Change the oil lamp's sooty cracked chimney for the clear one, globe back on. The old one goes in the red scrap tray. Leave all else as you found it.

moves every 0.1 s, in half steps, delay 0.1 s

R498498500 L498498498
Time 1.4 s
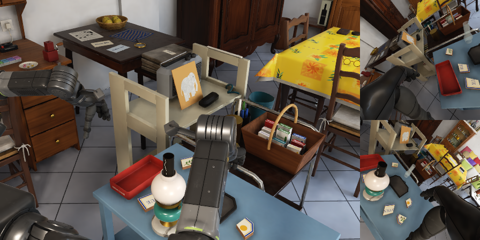C531 R524637414500600500538500592096t515488623i521606624m504606625r487607622l472604602e497620323 L435648489500600500462500408096t515512623i521394624m504394625r487393622l472396602e349616486

hold
Li501500500r500511501l500502501
R496496498 L496498500i502500500m501500500r500542494l502524507
Li502500500m502500500r502564467l506554496
Lr503552448l507561468
Lr502524456l504538454
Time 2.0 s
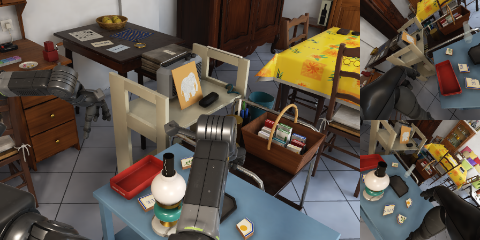C531 R524637414500600500538500592096t515488623i521606624m504606625r487607622l472604602e497620323 L435648489500600500462500408096t515512623i523395624m505394625r488437614l474422609e349616486

Ll502512463
Lr500500495l500500483
Lr500499495l501500494
Lr500499496 B502497495
B508490482
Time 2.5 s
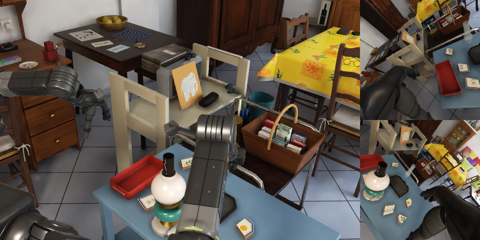C531 R524637414500600500538500592096t515488623i521606624m504606625r487607622l472604602e497620323 L435648489500600500462500408096t515512623i523394624m506394625r490460569l478461560e349616486

B515480464
B521472448
B526465438
B527463435
B526464436
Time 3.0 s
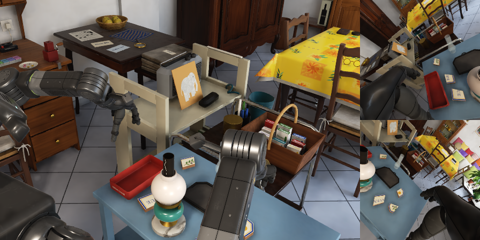C531 R541637396500600500551500586096t515488623i521606624m504606625r487607622l472604602e502620310 L464648483500600500449500414096t515512623i523394624m506394625r490460567l479461559e379616491

B523469443
B518476456
B510485474
hold
hold
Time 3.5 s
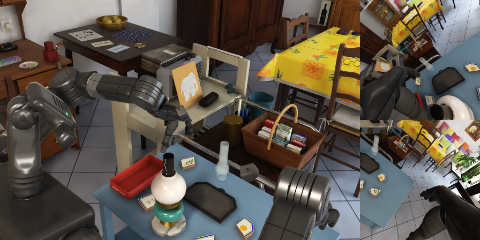C531 R561638370499600500566500575096t515488623i521606624m504606625r487607622l472604602e505620292 L500648469499600500434500425096t515512623i523394624m506394625r490460567l479461559e417616493

hold
hold
hold
hold
hold
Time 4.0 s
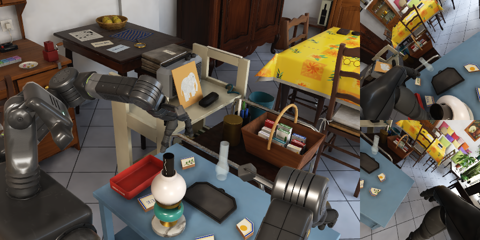C531 R560637370500600500566500575096t515488623i521606624m504606625r487607622l472604602e505620292 L499648469500600500434500425096t515512623i523394624m506394625r490460567l479461559e417616493

hold
hold
hold
hold
L496498498498504498500t500496501i501507501m500504500
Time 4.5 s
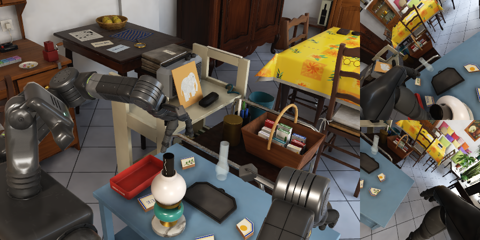C531 R560637370500600500566500575096t515488623i521606624m504606625r487607622l472604602e505620292 L499648469500600500434500425096t515512623i523394624m506394625r490460567l479461559e417616493

L492498494498510496500t500490501i501513501m500510500
L486498491496518494500t500489501i500514501m500512500
L483498487492524492500t500487500i500511500m500512500
L481498485490528490500t500493500i500504500m500510500
L481498483488530491500t500494500i500503500m500505500
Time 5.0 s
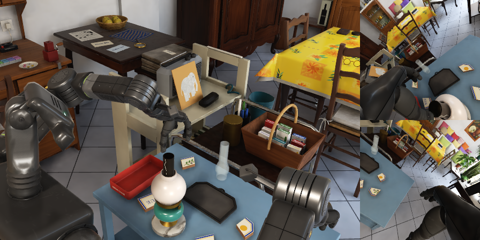C531 R560637370500600500566500575096t515488623i521606624m504606625r487607622l472604602e505620292 L498648467503600497427500432077t515500624i524410626m506406625r490460567l479461559e414618496

L481498483488532491500i500501500m501500500
L481498483488532491500t500492500i500503500m500501500r500500499
L483500485488530493500t500498500i500501500m500502500
L485500487490526494500t500495500i500502500m500504500
L490500490492518496500t500502500i500499500m500501500
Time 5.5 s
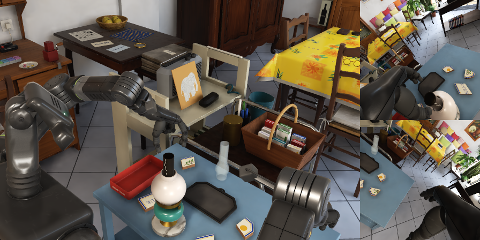C531 R560637370500600500566500575096t515488623i521606624m504606625r487607622l472604602e505620292 L494648463508599486412500453063t515491624i524414626m506412625r490460566l479461559e406625502

L492498494496512498500
Li500499500
L496498498498502500500
hold
hold
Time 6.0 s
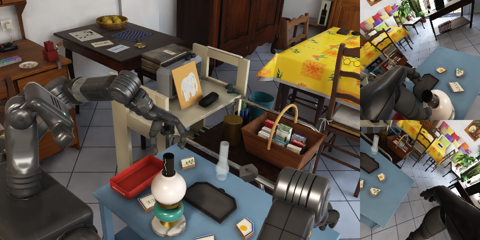C531 R560637370500600500566500575096t515488623i521606624m504606625r487607622l472604602e505620292 L493648461508598481408500462065t515493624i524413626m506413625r490460566l479461559e404628504

hold
hold
hold
L496496500
L494496500
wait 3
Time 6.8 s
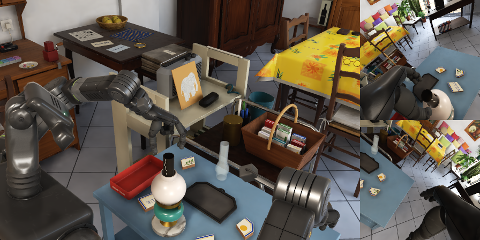C531 R560637370500600500566500575096t515488623i521606624m504606625r487607622l472604602e505620292 L492648461508598481408500462065t515493624i524413626m506413625r490460566l479461559e404628504

L498512500
L498526500
L500550500e494518506
L500564500e494528508
L498570498
L498568498t500497500i500502500m500503500
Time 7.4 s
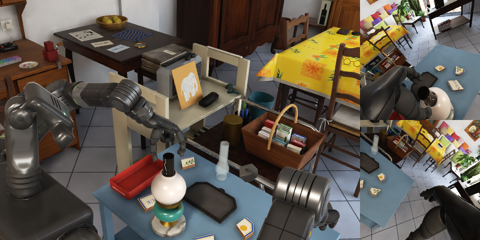C531 R560637370500600500566500575096t515488623i521606624m504606625r487607622l472604602e505620292 L493657461508598481408500462065t515493624i524413626m506413625r490460566l479461559e403632505

L500558498502500498500t500495500i500504500m500505500
L500548498t500495500i500504500m500505500
L498536500t500495500i500505500m500505500
L498522500t500496500i500505500m500505500
L496512500t500496500i500505500m500505500
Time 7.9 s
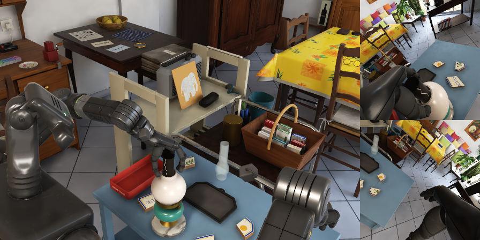C531 R560637370500600500566500575096t515488623i521606624m504606625r487607622l472604602e505620292 L493670461508598481408501462055t515488624i524417626m506418625r490460566l479461559e403640506

Lt500496500i500505500m500505500
Lt500501500i500505500m500505500
Li500505500m500505500
Lt500499500i500501500m500501500
L498498500t500489499i500503499m500502499r500500499l500500499
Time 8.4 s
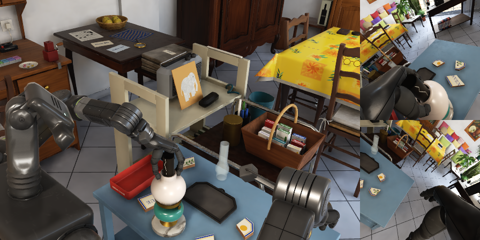C531 R560637370500600500566500575096t515488623i521606624m504606625r487607622l472604602e505620292 L493672461508598481408500462046t515487624i524425626m506426626r490460566l479461559e403641506

Lt501480497i499506499m500505498r500500497l500500498
Lt501476495i499510498m500509497l501500497
Lt501479496m500510497r500500497
L498488500t501479496i499513498m500512497r500500497l501499497
L498474500
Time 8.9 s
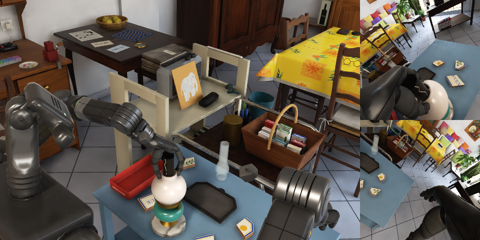C531 R560637370500600500566500575096t515488623i521606624m504606625r487607622l472604602e505620292 L493672461508598481408500462042t515482624i524425625m506425625r490460563l479461556e403641506

L498448500r500500497l500500498
L498424500t502478495i498511498r500500497l500500498e502456494
L498400500e507442488
L496384500e505436486
L496380498m500510497r500499498l500499499e511438481
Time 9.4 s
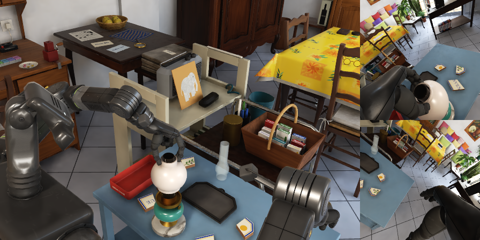C531 R560637370500600500566500575096t515488623i521606624m504606625r487607622l472604602e505620292 L493656461508598481408501462042t515483624i523425625m506426625r490460559l479460553e403633505

L496378500e513436477
L498378502e515438475
L498378504r500499499l500499499e513438471
L499390512e513444471
L501410526500496500500e509456476
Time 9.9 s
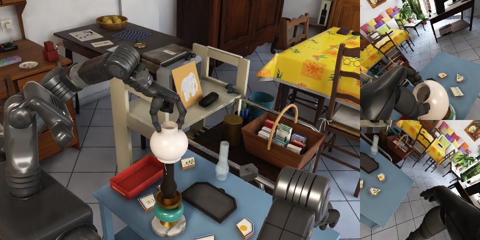C531 R560637370500600500566500575096t515488623i521606624m504606625r487607622l472604602e505619292 L493627461508598481408500462042t515483624i523425626m506426625r490459557l478459552e406618499

L508440546500492500500r499499499e505472484
L513478565500488500500e500492496
L516516583500486500500
L518544593500484500500
L520560597500484500500
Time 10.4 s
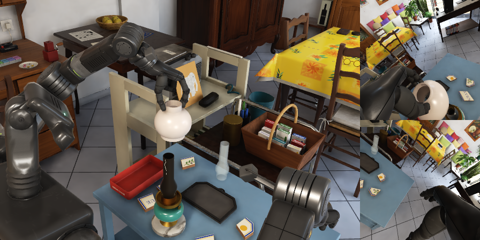C531 R560637370500600500566500575096t515488623i521606624m504606625r487607622l472604602e505620292 L496620475509598482411500454042t515483624i523425626m506426625r490458556l478459551e407613497

L520564595502484500500
L520564595502484500500
L518562593502484498500
L518566593502484500500e498532510
L518572589502484500500
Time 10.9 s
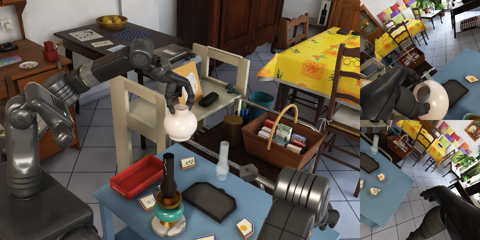C531 R560637370500600500566500575096t515488623i521606624m504606625r487607622l472604602e505620292 L502636499511598484418500443042t516483624i523425626m506426625r490458556l478459551e406623502

L516580579502486500500
L513590569500488500500
L511598560500490500500
L508604550500492498500
L506610534502494498500e493552512
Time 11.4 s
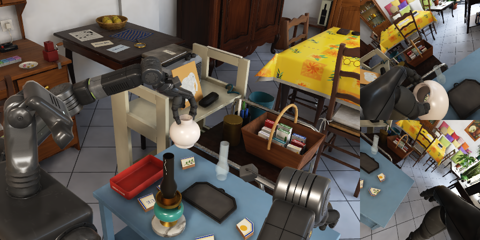C531 R560637370500600500566500575096t515488623i521606624m504606625r487607622l472604602e505619291 L507658517512598485424499435042t516483624i523425626m506426625r490458556l478459551e406634504

L503612520e490550510
L500610510502498500500
L498602504500498500500
L496592500
L498582498
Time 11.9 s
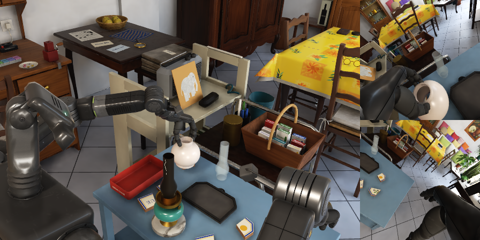C531 R560637370500600500566500575096t515488623i521606624m504606625r487607622l472604602e505620292 L508685521513598486426500433042t516483624i523425626m506426625r490458556l478459551e404647506

L498566500
L498554500
L498540500e498516498
L498528498e500508498
L498514500
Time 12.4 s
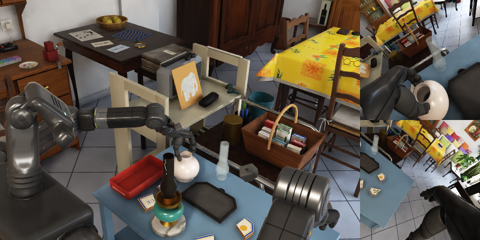C531 R560637370500600500566500575096t515488623i521606624m504606625r487607622l472604602e505620292 L508700521513598486426500433042t516483624i523425626m506426625r490458556l478459551e404655506

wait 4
Lt500488498i500506499m500505499
Lt500499500i500500501m500500501
Lt500501500i500499500m500499500
Lt500501500i500498500m500498500
Lt500501500i500497500m500497500
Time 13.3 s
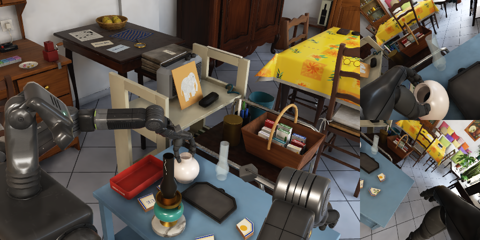C531 R560637370500600500566500575096t515488623i521606624m504606625r487607622l472604602e505620292 L508701521513598486426500433045t516485624i524425626m506426626r490458556l478459551e404656506

Lt500502500i500497500m500497500
Lt500507500i500492500m500490500r500500503l500501502
Lt500509500i500491500m500489500r500501504l501502505
Lt500506500m500492500r501503505l500501504
Lt500502500r500501505
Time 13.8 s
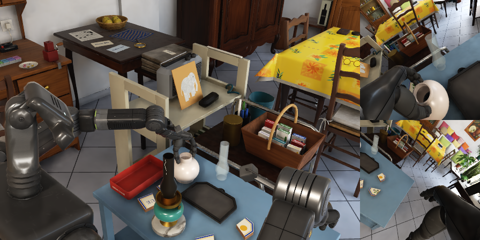C531 R560637370500600500566500575096t515488623i521606624m504606625r487607622l472604602e505620292 L508702521513598486426500433060t515492624i524417626m506416625r490458559l478460553e404656506

Lr500500504l500500502
L498494498r500499503
Lr500500502
Lr500500502l501500502
L496498500
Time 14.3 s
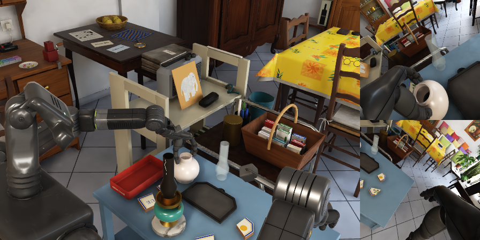C531 R560637370500600500566500575096t515488623i521606624m504606625r487607622l472604602e505620292 L508701521513598486426500433065t515494624i524413626m506413625r490459564l478460557e404656506

Lr500500501
Ll500500501
L498490500
L498474496l500501501
L495450486500502500500t500495500i500503499m500505500
L491428472500504500500i500508499
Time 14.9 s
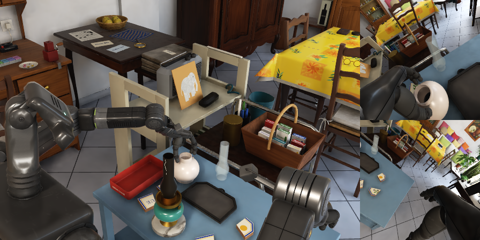C531 R560637370500600500566500575096t515488623i521606624m504606625r487607622l472604602e505620292 L508698520513598486426500433065t515494624i524413626m506413625r490460566l478461559e404655506

L486414455500508500500t500495500i500504500m500505500
L481408437502512500500t500495500i500505500m500505500e488454505
L479410425502514500500e488452505
L478412417502514502500t500498500i500502500m500501500
L476418413500514502500t500491499i500505500m500504499r500500498l500499498
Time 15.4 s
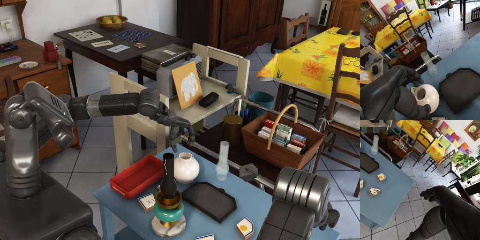C531 R560637370500600500566500575096t515488623i521606624m504606625r487607622l472604602e505620292 L504678507512598487421501439050t516486624i524421625m506421625r490460566l478461560e401645507

L476418411500514502500t500499500i500501500m500501500r500501500l501500500
L476418409500514502500t500493499i500503499m500504499r500500499l501500499
L476418409502516502500t499503500i500498500m500499500r500500501l500500501
L476418409502516502500e511448487
L476420409500516502500l500500501e511446485
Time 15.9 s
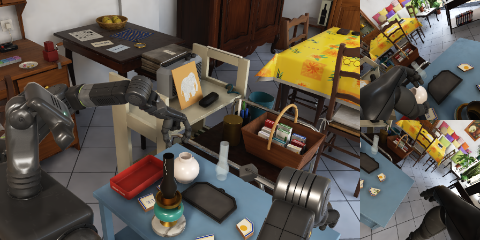C531 R560637370500600500566500575096t515488623i521606624m504606625r487607622l472604602e505620292 L499659485509599487414501449043t515482624i524423625m506423625r490460565l479461559e401636506

L478424413500514502500
L478434415500514500500
L479454425502514500500
L481480437500512500500
L488506459500508502500
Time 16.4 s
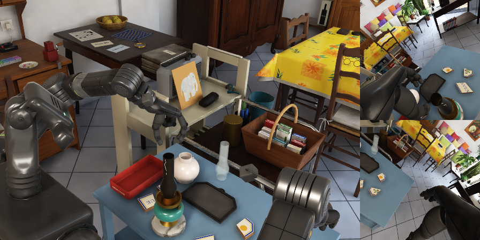C531 R560637370500600500566500575096t515488623i521606624m504606625r487607622l472604602e505620292 L494644465507599487409501460047t515484624i524422625m506422625r490460566l479461560e405625502

L493522478
L496524492
hold
hold
hold
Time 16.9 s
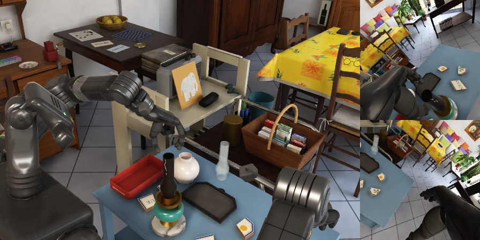C531 R560637370500600500566500575096t515488623i521606624m504606625r487607622l472604602e505620292 L493648460506599487408500462047t515484624i524422625m506422625r490460566l479461560e406626502

L498510500
L498524500
L498540500
L500546500t500497500i500503500m500502500
L500546500t500495500i500505500m500504500e496518506
L498540500i500505500
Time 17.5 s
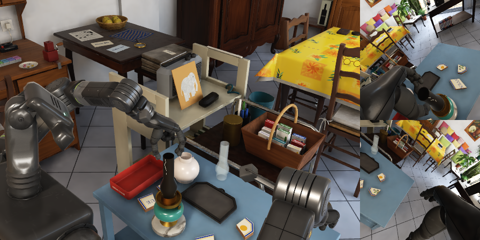C531 R560637370500600500566500575096t515488623i521606624m504606625r487607622l472604602e505620292 L493655460505599487408500462046t515484624i524423625m506422625r490460566l479461560e406629503

L498530500t500496500i500505500m500504500
L498520498t500497500i500505500m500504500
L498508500t500497500i500505500m500504500
Lt500497500i500505500m500504500
Lt500497500i500505500m500504500
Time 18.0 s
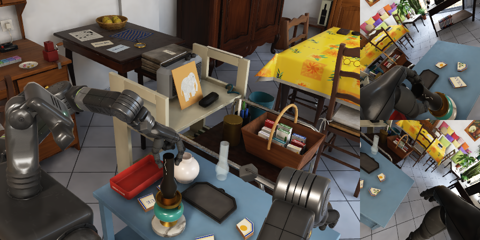C531 R560637370500600500566500575096t515488623i521606624m504606625r487607622l472604602e505620292 L493662460505599487408500462033t515478624i524431625m506429625r490460566l479461560e405632504

Lt500501500i500502500m500504500
Li500499500m500504500
Lm500504500
Lt500498500i500502500m500499500
L498490500t501492499i499505499m500501499r500500499l500500499
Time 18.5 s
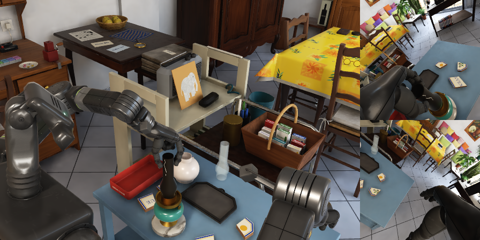C531 R560637370500600500566500575096t515488623i521606624m504606625r487607622l472604602e505620292 L493662460506599487408500462031t515479624i524432626m506434625r490460566l479461560e405632504

L498476500t501490499i499506499m500502499r500500497l501500497
L496450502500498500500t500493499i499504499
L492428510500496500500t500492499i500505499m500504499r500500497
L487422523500492500500t500491498r500500497l501500497
L480436541500488500500t501490498i499506499
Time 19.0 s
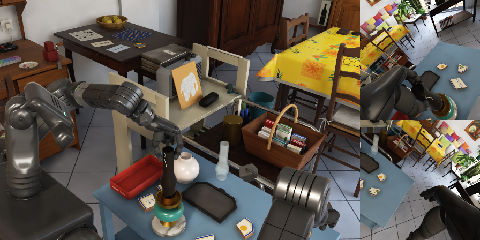C531 R560637370500600500566500575096t515488623i521606624m504606625r487607622l472604602e505620292 L493654461505599487408500461028t515477624i524434626m506434625r490460563l479461557e406628503

L473468559500480500500t501488497i499506498m500505498r500500497
L465504576500474500500t501487497i499507498m499506498r500500497l500500498
L462532590502470500500l500500498e445518521
L458550594502470500500r500499498l500499498e441526521
L458554596500468500500m500506498r500499498e439528519
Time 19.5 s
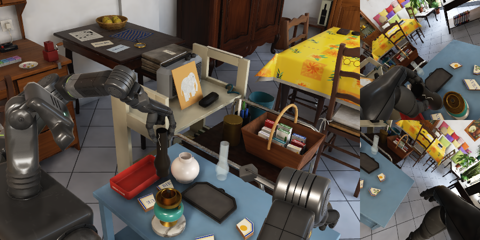C531 R560637370500600500566500575096t515488623i521606624m504606625r487607622l472604602e505620292 L487649476508599488416500446027t515476624i524434625m506434625r490460559l479461553e397627506

L458556596500468500500
L458554596500466500500
L458554596502468500500r499499499l500499499
L458558596502468500500
L458562594502468500500
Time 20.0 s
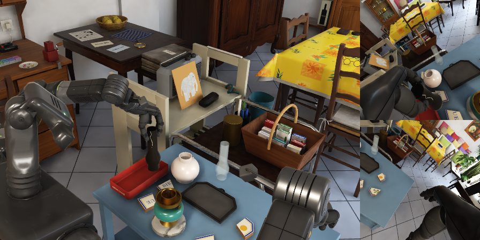C531 R560637370500600500566500575096t515488623i521606624m504606625r487607622l472604602e505620292 L477663499511599491434500425027t515476624i524434625m506434625r490459557l479460552e383635510

L462564586500470500500r500498499l500499499e460530504
L467566574500474502500e470526501
L475566557500480500500e478526501
L480564541502486500500
L487558527502492500500
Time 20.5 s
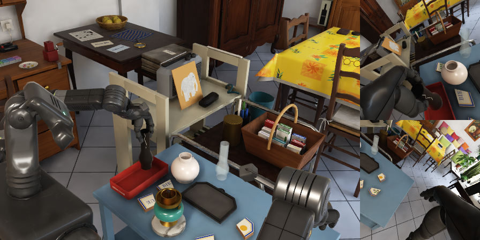C531 R560637370500600500566500575096t515488623i521606624m504606625r487607622l472604602e505620292 L470679519512599493453500412027t515476624i524434625m506434625r490457556l478458550e374643510

L493550516500494500500
L494538508
L494528502
L496516500502500500500
hold
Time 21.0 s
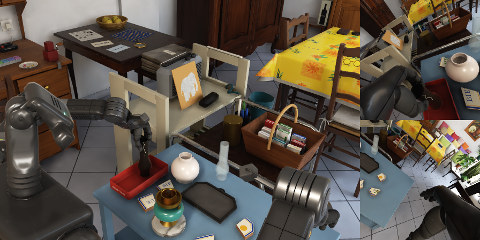C531 R560637370500600500566500575096t515488623i521606624m504606625r487607622l472604602e505620292 L468691523512599494457500410027t515476624i524434625m506434625r490457556l478458550e372648511

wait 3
Lt501493499i499504499m500503499
Lt500499500i500500501m500501500
Lt500501500i500499500m500499500
Lt500502500i500498500m500498500
Lt500502500i500498499m500497500
Lt500503500i500497500m500497500
